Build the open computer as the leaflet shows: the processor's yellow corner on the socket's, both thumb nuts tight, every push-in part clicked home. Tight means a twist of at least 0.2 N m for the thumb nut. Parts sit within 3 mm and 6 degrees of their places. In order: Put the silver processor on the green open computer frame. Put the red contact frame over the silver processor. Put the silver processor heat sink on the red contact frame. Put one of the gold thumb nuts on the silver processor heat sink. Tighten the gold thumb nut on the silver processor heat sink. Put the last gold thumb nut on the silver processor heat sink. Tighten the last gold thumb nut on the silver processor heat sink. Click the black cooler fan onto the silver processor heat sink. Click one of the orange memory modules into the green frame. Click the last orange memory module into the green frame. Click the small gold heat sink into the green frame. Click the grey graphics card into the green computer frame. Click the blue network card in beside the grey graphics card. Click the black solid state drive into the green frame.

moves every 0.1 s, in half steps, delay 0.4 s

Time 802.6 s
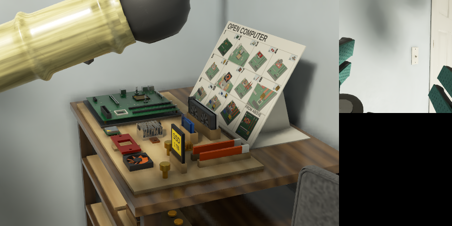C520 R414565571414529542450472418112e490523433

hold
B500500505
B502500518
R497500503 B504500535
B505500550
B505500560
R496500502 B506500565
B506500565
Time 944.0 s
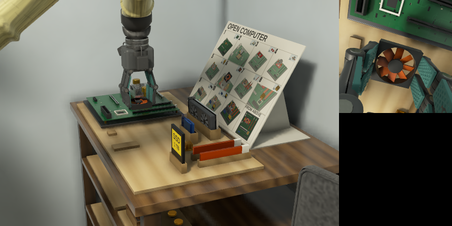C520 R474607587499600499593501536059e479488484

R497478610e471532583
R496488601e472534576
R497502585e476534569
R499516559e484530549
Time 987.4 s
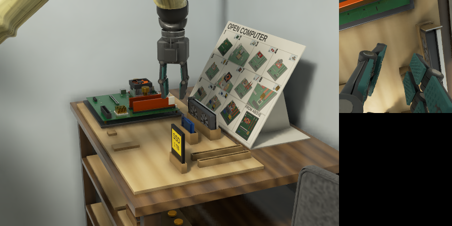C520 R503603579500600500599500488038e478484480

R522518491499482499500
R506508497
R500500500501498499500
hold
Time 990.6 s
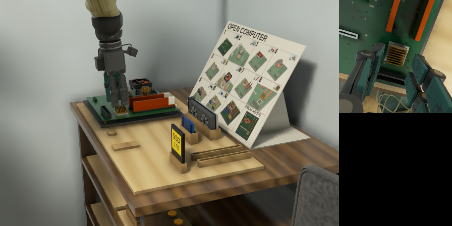C520 R458614596506600502536500407042e436470514

hold
R499500501500500500460
R500500500500500500460
R500500500500500500460
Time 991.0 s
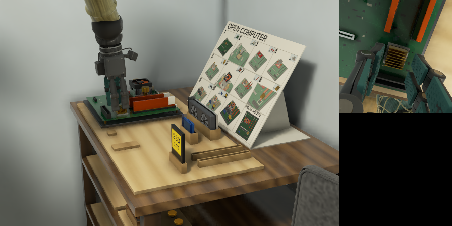C520 R458616596507600503536500407042e436471516

hold
hold
hold
hold
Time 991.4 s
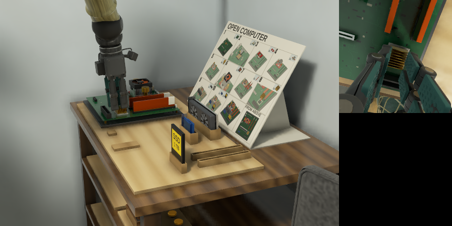C520 R458616596507600503536500407011e436471516

hold
R500496500
R501484501
R503472503499498501500
R507476504496500507500
R513490507495500511500
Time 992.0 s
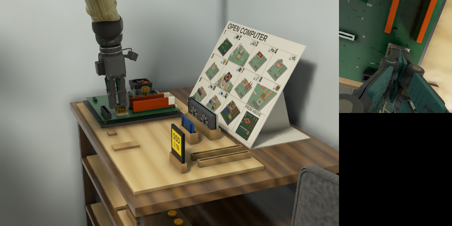C520 R458616596507600503536500407000e436471516

R511510505496500510500
R506520503
R499514501499500501500
hold
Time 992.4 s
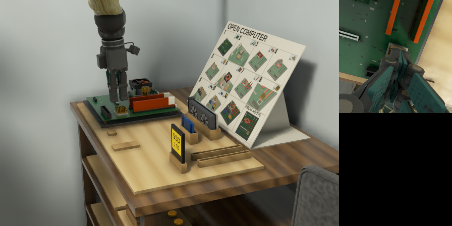C520 R459612597502600500537499407000e441471513

hold
hold
R500500500500500500540
R499498501500500500540
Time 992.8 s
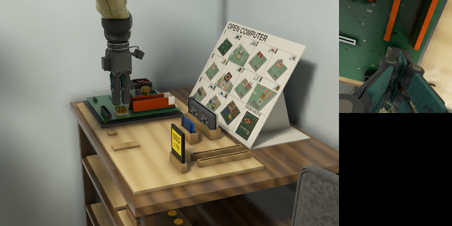C520 R460615598500600499537499407000e443474514

R500500500500500500540e506500497
R499500499500500500528e506500497
Re503500497
hold
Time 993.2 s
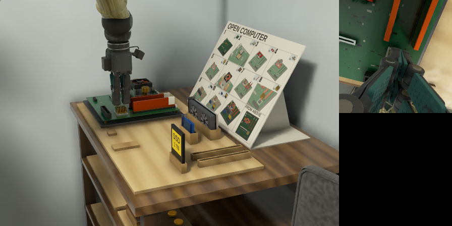C520 R460615598500600499537499407005e443474514

R500502500
R499506499501500499500
R499512499
R499516499
R499516499
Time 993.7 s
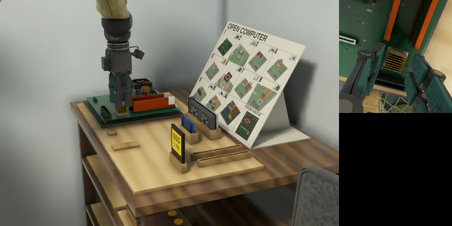C520 R460615597500600499537499407043e444474513

R500514500
hold
R499502501
hold
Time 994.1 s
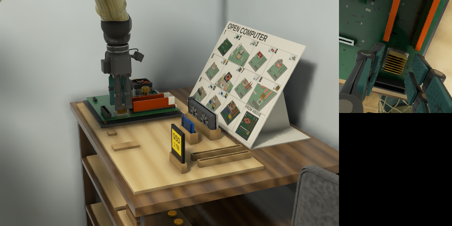C520 R460618597500600500537500407042e444475515

hold
hold
R499498499500500500460
R499498499500500500460
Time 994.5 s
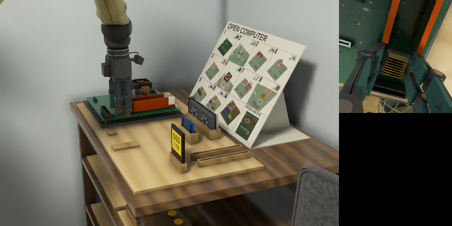C520 R460619597500600500537500407043e444475516

R500500500500500500464
hold
hold
hold
R500492500
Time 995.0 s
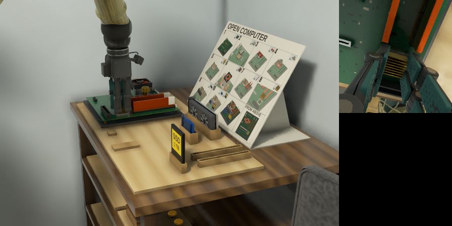C520 R460619597500600500537500407028e444475515

R500478500
R500470500
R499472499
hold
R500506500
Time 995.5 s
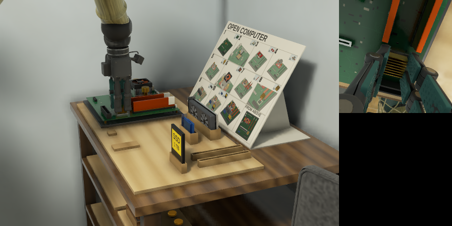C520 R460618597500600500537500407027e444475515

R499514501
R499510501
R499502499
hold
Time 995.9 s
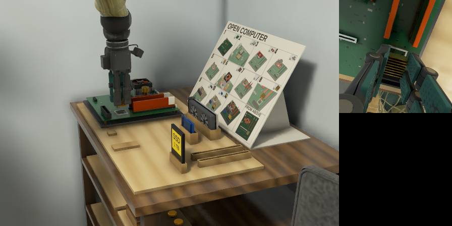C520 R460614597500600500537500407027e443473513

hold
R500502500
R500506500
R500510500499502501500
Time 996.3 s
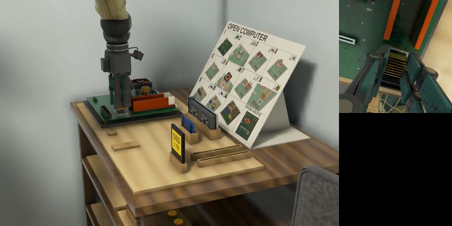C520 R460615597500600500537500407027e443473514

R499512501
R499512501500500500500
R500510500
R499510499
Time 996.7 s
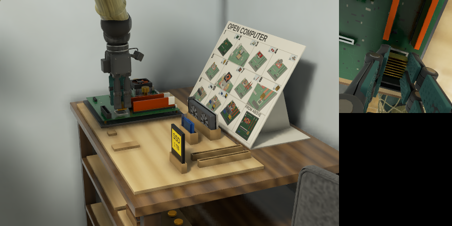C520 R460616597500600500537500407027e443474514

R500510500
R500512500
R500518500e511510503
R500522500e511512505
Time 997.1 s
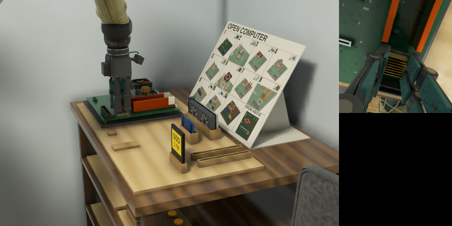C520 R460619597500600499536499407027e444475516

R499524499
R500502500
hold
hold
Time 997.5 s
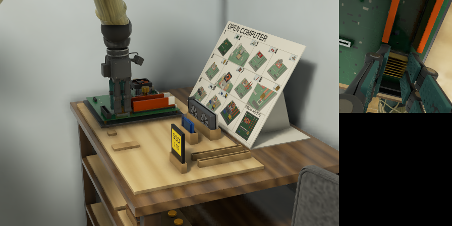C520 R460619597500600500536500407027e445476516

hold
hold
hold
R500498500
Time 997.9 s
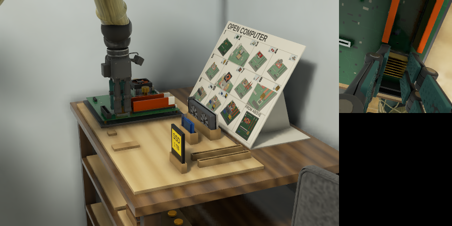C520 R460619597500600500536500407027e444476515

R500496500
hold
hold
R500498500
hold
R500500500
hold
hold
R500500500500502500511
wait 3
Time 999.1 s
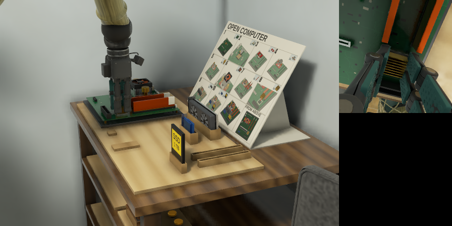C520 R460619597500600500537500407027e445476515

hold
hold
R499486499
R500460500500498500500
R506440497500494500500
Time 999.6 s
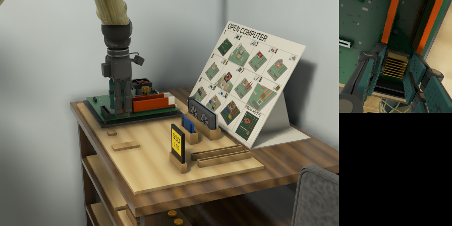C520 R460619597500600500536500407038e445476515

R517436491500486500500
R545450482500468500500
R578470467499444501500e583514430
R605486456499428501500e608532418
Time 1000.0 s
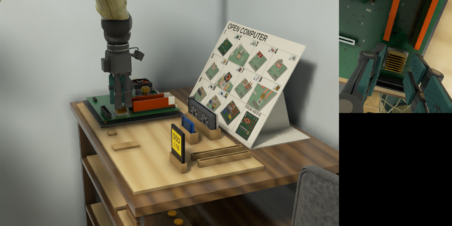C520 R460612597500600500538500407038e444472511

R616494450500422500500e608542415
R612496449500420500500e600548415
R610494450499418499500e590552417
R612496452499418499500
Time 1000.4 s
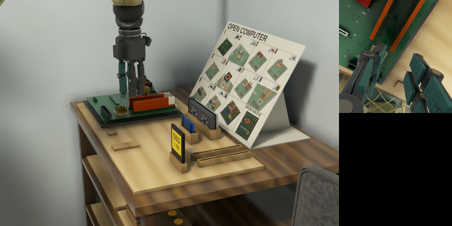C520 R472604592500600500564500423038e453472501

R612498452501420499500
R602500456501426499500
R587502461499436499500e549550448
R564508473499452499500
